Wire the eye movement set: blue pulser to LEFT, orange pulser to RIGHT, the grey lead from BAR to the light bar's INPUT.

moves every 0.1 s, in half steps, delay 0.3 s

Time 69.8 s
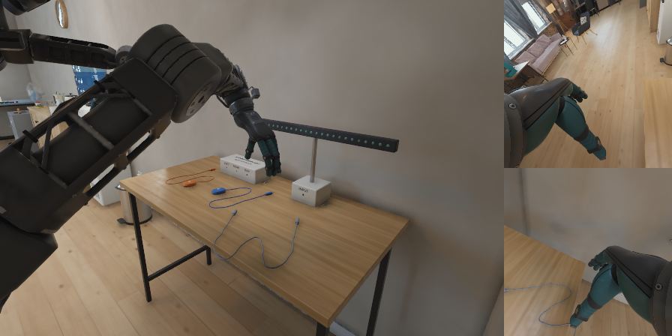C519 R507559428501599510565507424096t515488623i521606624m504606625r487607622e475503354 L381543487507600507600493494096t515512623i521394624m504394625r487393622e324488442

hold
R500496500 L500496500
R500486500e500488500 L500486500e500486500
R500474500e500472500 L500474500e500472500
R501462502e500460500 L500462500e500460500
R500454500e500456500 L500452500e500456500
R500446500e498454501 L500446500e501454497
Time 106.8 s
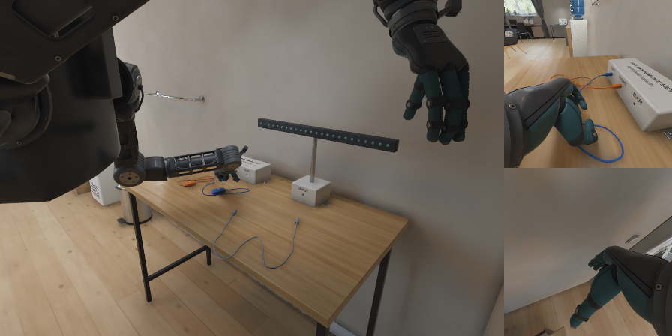C519 R569519359507599507500507400096t515488623i521606624m504606625r487607622e496463323 L476617532532584544581500441013t517473606i517433608m506457574r490460566e394581469

L508506397503500498500e500520423
L507506395503500498500e499516433
L507504395505498497500e499510449
L506506398e501508455
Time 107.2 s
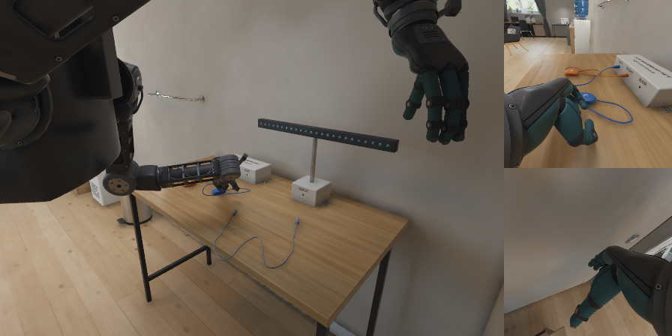C519 R569519359507599507500507400096t515488623i521606624m504606625r487607622e496463323 L477618510533582547581500442013t517473606i517433608m506457574r490460566e393584457

L506510403503500498500e502506457
L504520422503500498500e502504464
L502528450e503502475
L502520476
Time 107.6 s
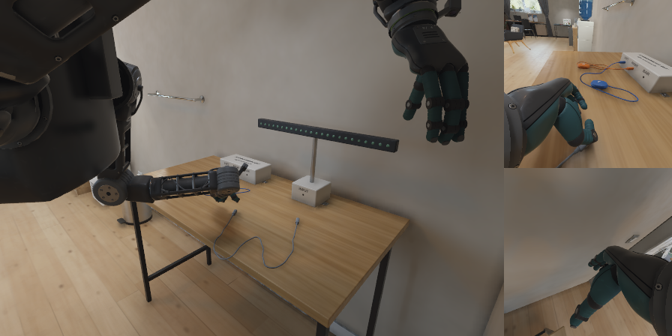C519 R569519359507599507500507400096t515488623i521606624m504606625r487607622e496463323 L479619488535580549582500442013t517473606i517433608m506457574r490460566e393586446

hold
hold
hold
L508508514493492504500
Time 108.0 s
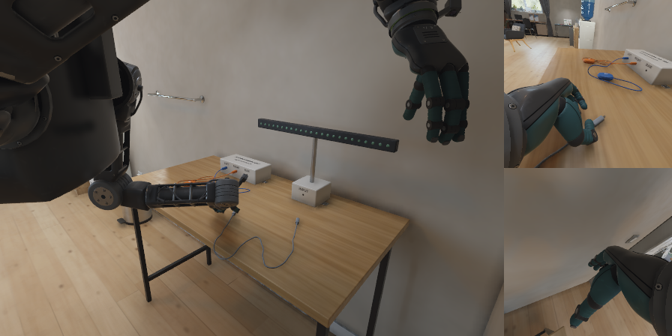C519 R569519359507599507500507400096t515488623i521606624m504606625r487607622e496463323 L479623481535579550582500442013t517473606i517433608m506457574r490460566e393587443

L517516525488484507500
L523524526482480509500
L518530522482482509500
L507532512488488507500
L500526504
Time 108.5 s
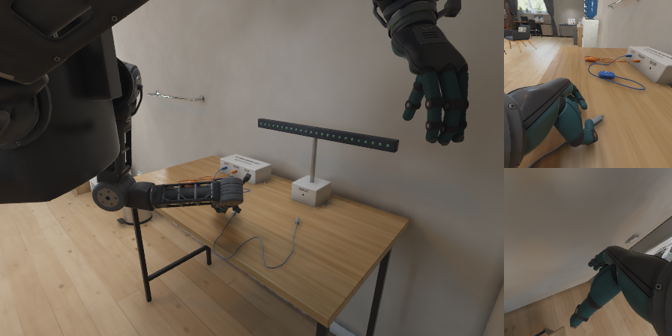C519 R569519359507599507500507400096t515488623i521606624m504606625r487607622e496463323 L481625484529583548586500449013t517473606i517433608m506457574r490460566e401588442

L498518501
L500512500
L502508499
Lt500500501
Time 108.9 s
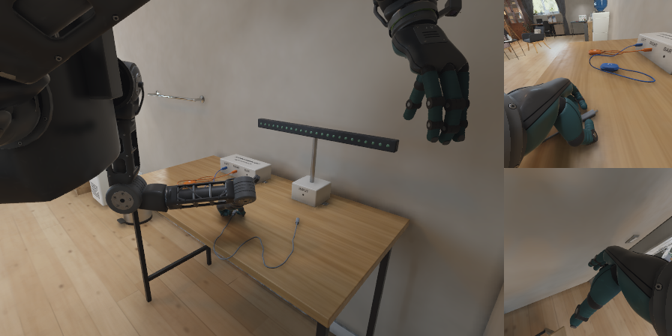C519 R569519359507599507500507400096t515488623i521606624m504606625r487607622e496463323 L483632487522587544589500455013t517473606i517433608m506457574r490460566e406589441

hold
Li500501501
Lt500496501i500504501
hold
L500506500i500504501
Li500505500
Lt499498500
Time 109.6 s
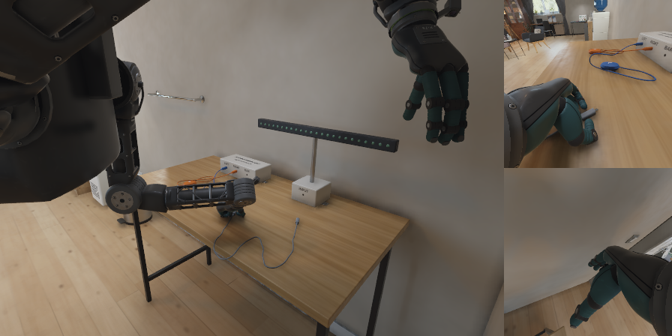C519 R569519359507599507500507400096t515488623i521606624m504606625r487607622e496463323 L483632487522587544589500455011t518471606i518434607m506457574r490460566e406589441

Li500505500
Lt499503500i500504500
L499504498i500504500
Li500504501
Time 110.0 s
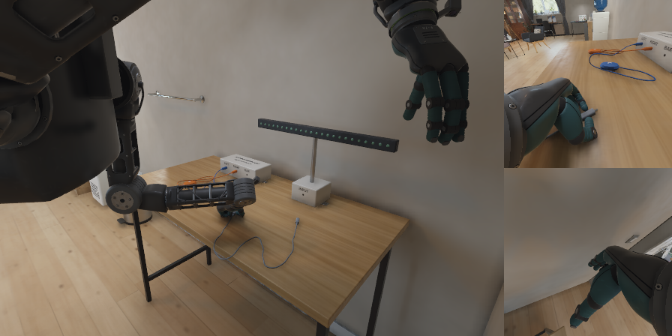C519 R569519359507599507500507400096t515488623i521606624m504606625r487607622e496463323 L483632487522587544589500455005t518468606i518439607m506457574r490460566e406589441

Li500504501
Li500504501
Li501504501
Li501505500
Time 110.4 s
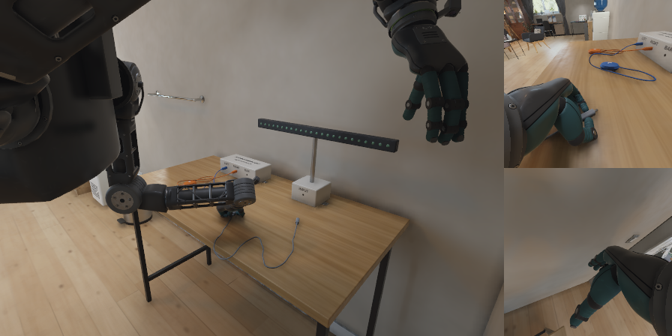C519 R569519359507599507500507400096t515488623i521606624m504606625r487607622e496463323 L483632487522587544589500455005t518470606i518443607m506457574r490460566e406589441

Lt500496499i501503498m500500499r500500499
Lt501490497i501506495m500500497r500500497
Lt501486495i502510493
Lt501489495i502511493m500500497r500500497
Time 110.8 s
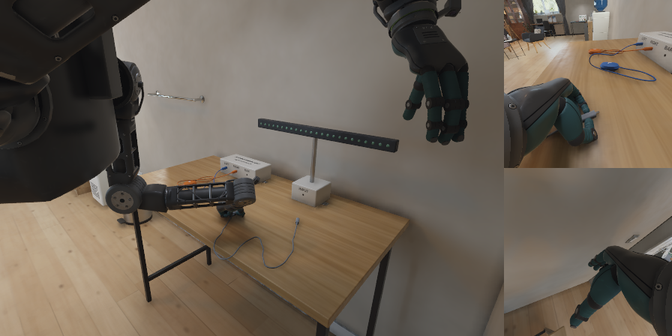C519 R569519359507599507500507400096t515488623i521606624m504606625r487607622e496463323 L483632487522587544589500455004t518471606i519447608m506457574r490460566e406589441

Lt501489494i503514492m500500497r500500497
Lt501489494m500500497
Lm500500497r500500497
L496504498
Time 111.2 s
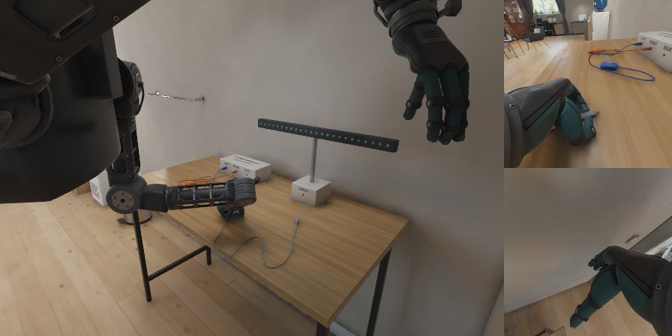C519 R569519359507599507500507400096t515488623i521606624m504606625r487607622e496463323 L483632487522587544589500455001t518467606i519445608m506457571r490460563e406589441

L496498498m500500497r500499497
L497488499
L498466508500502500500t501492495i503513492m500500497r500499498e497500514
L500452523500504500500t500496497i502510494m500500497r500499498e494498525
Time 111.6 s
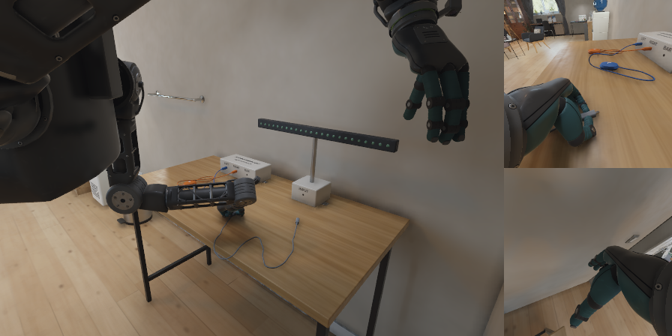C519 R569519359507599507500507400096t515488623i521606624m504606625r487607622e496463323 L483632487522587544589500455001t518466606i519445608m506457568r490460559e406589441

L500462554500508500500t500497498i502508495m500499498e494496536
L499482580500510500500r500499499e492494545
L498494597500510500500m500498499r500499499e492494549
L497498600502510499500m500499499e492492549
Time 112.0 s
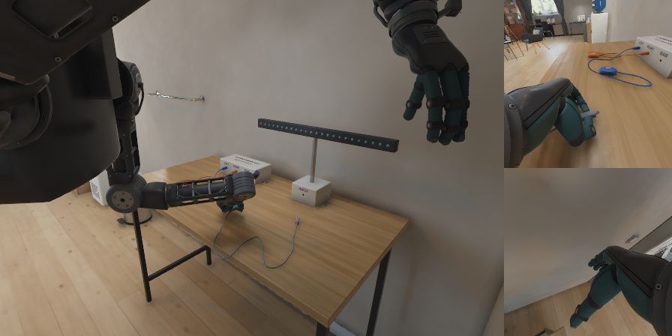C519 R569519359507599507500507400096t515488623i521606624m504606625r487607622e496463323 L483625490523587543588500453001t518466606i519445609m506457564r490458557e405588445

L498500597502510499500i501509495e494490548
L498500597500510500500t500495497i501511493e494488548
L498498597500510500500t500494496e497488549
L497498600502510499500t501493496i501513492e499486548
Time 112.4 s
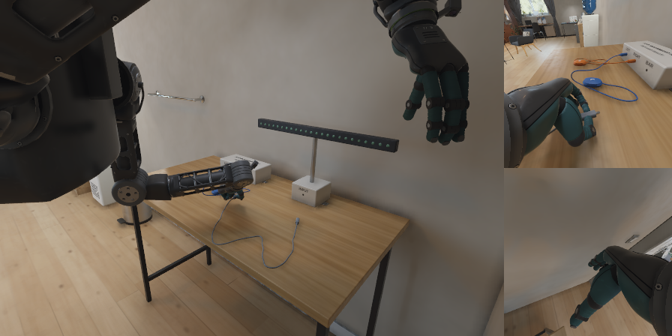C519 R569519359507599507500507400096t515488623i521606624m504606625r487607622e496463323 L483623510526587542585500447001t518466606i520445609m506455563r490457555e404587456

L496500598502510499500t501491495i499514491e499486545
L498500597500510500500t502490494i500515489e502484546
L503498597500510500500e507482547
L506498595501510497500e513480544
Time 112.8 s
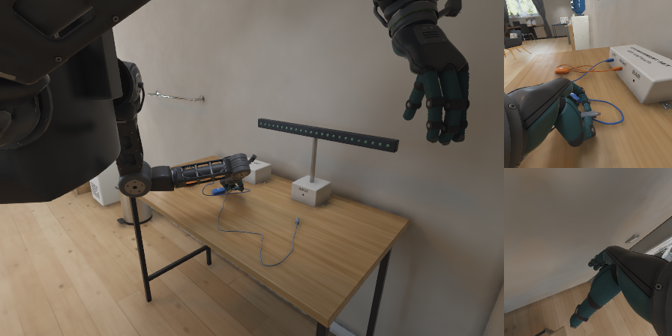C519 R569519359507599507500507400096t515488623i521606624m504606625r487607622e496463323 L482623531529587540581500441001t517466606i520445609m506455562r490457555e403584466

L513500579501508497500i503514490e518484538
L517500560
L518500538500502500500
L517498525t501492495i503513491
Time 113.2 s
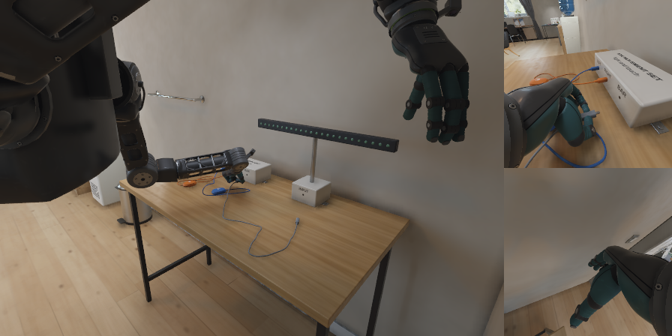C519 R569519359507599507500507400096t515488623i521606624m504606625r487607622e496463323 L483623551532587537576500435001t518466606i519445609m506455562r490457555e406580475

L509500511t501493496i503511492
L504500502t500497498i502508495
Lt500498498
hold
